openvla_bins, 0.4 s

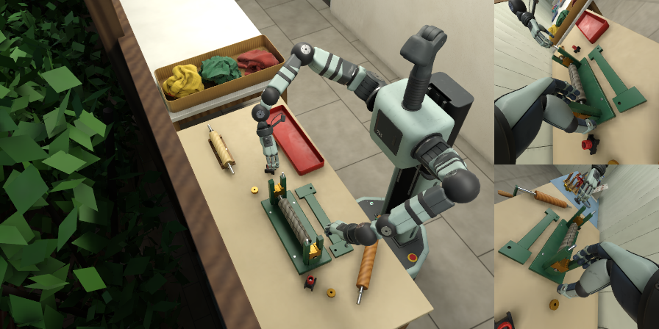R 108 -19 1635, 16 61 78, 17 76 -63, 54, tips 12 6 104, 18 72 106, 3 73 105, -10 73 102. L 321 256 1423, 6 63 78, 61 59 -53, 55, tips 13 -6 104, 18 -73 106, 4 -73 105, -11 -73 102. Base. Camera 1487, -9 -62 -78

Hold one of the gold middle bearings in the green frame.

133 155 96 126 108 102 172 128 128 128 128 128 128 128 128 128 128 128 128 80 122 119 129 151 159 172 128 128 128 128 128 128 128 128 128 128 128 128 128 128 128
